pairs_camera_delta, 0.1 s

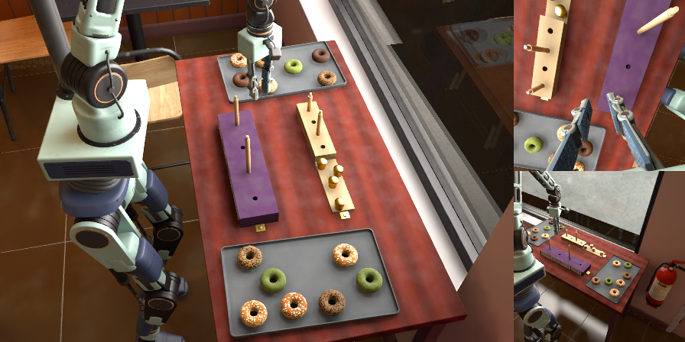R 8 -221 1400, 0 65 76, -75 50 -42, 30. Base. Camera 1113, -1 -64 -76

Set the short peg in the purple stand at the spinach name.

position x=+51 y=+7 z=-4 rotation rx=+0.0 ry=+0.3 rz=-0.2 | base forward=+0 left=+0 turn_left=+0.0
